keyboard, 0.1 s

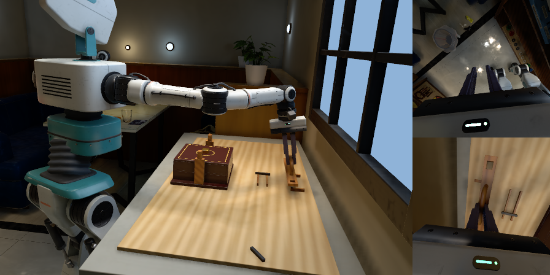R 339 416 1171, 18 98 -3, -97 19 17, 13. L -524 336 1717, 0 100 1, 82 0 -57, 28. Base. Camera 519, 1 27 96, 100 -4 0

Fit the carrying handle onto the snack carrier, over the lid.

R> a24 r9 w4 x13
